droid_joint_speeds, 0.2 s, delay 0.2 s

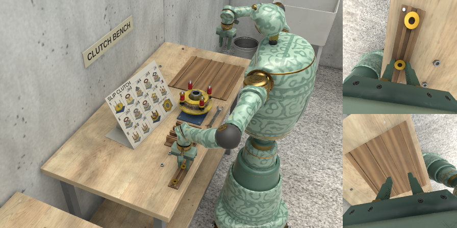R joints 120 80 -113 119 -120 109 -76, 369 -390 216, 0 0 -100, -98 20 0, 43. L joints 86 90 -117 119 90 -70 -37, 287 440 18, 0 0 -100, 100 -1 0, 29. Torso joints 405. Base. Camera -143 1514 1273, 32 -70 -63, -91 -41 -1

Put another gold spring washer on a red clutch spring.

[0.00, 0.01, 0.00, 0.00, 0.00, 0.00, 0.00, 0.61, 0.09, 0.12, 0.15, 0.14, 0.19, -0.29, 0.05, 0.83, 0.000, 0.000, 0.000, 0.00]
